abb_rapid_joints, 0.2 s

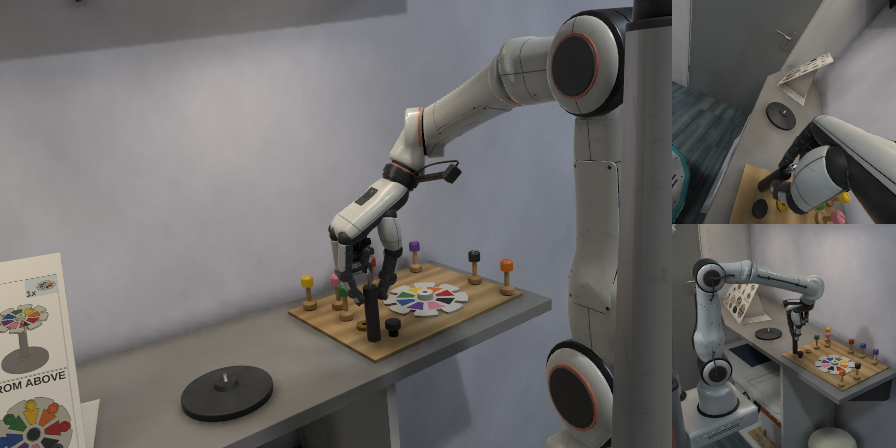R joints 14 -4 113 12 88 -126, 480 35 104, 0 -1 -100, 26 96 -1, 7, tips 22 47 176, 22 88 178, 9 62 100, -14 57 90, -30 56 81. Torso joints 375. Base. Camera -257 548 469, 82 -51 -26, -55 -83 -10
MoveAbsJ [13.6,-3.8,112.5,12.4,88.3,-126.0], vmax, fine, tool0;
g_MoveTo 6.7;
Set_thumb [21.5,47.0,176.2];
Set_index [21.8,88.1,177.5];
Set_middle [9.0,61.8,100.4];
Set_ring [-14.1,56.5,89.9];
Set_little [-29.8,56.0,80.9];
Set_torso [374.8];
Set_base [0.0,0.0,0.0];

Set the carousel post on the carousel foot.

MoveAbsJ [13.1,-4.1,110.3,10.8,91.1,-125.9], vmax, fine, tool0;
g_MoveTo 0.0;
Set_thumb [22.2,58.2,173.0];
Set_index [24.0,77.1,174.6];
Set_middle [8.9,61.7,96.8];
Set_ring [-14.2,56.6,86.7];
Set_little [-29.2,57.0,77.5];
Set_base [0.0,0.2,0.0];
